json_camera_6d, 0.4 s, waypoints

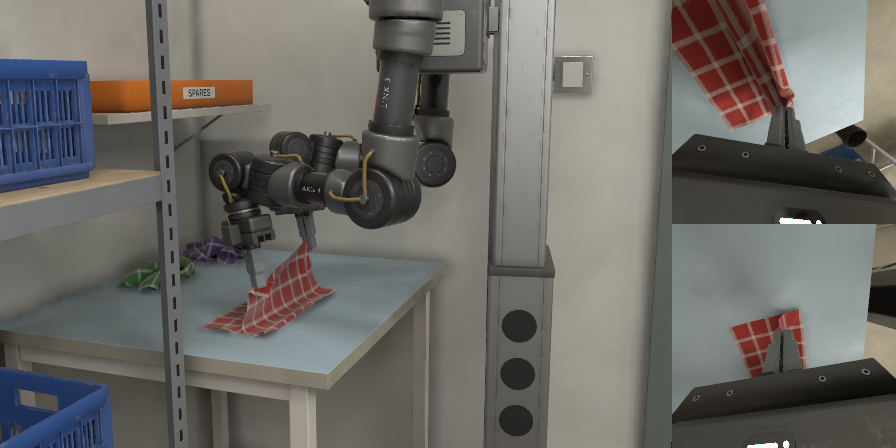R -57 40 1681, 19 96 23, 93 -10 -34, 2. L -143 106 1436, 20 98 8, 58 -5 -81, 2. Base. Camera 1236, -1 -98 -18
{"right": {"position": [-0.057, 0.040, 1.681], "rotation": [0.304, -0.276, 0.912, 0.934, -0.102, -0.343], "gripper": 0.002}, "left": {"position": [-0.143, 0.106, 1.436], "rotation": [0.790, -0.207, 0.578, 0.580, -0.053, -0.813], "gripper": 0.002}, "base": [0.000, 0.000, 0.000]}

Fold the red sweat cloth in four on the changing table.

{"right": {"position": [-0.099, 0.068, 1.701], "rotation": [0.291, -0.318, 0.902, 0.914, -0.185, -0.360], "gripper": 0.003}, "left": {"position": [-0.178, 0.128, 1.453], "rotation": [0.759, -0.233, 0.608, 0.593, -0.140, -0.793], "gripper": 0.003}, "base": [0.000, 0.000, 0.000]}
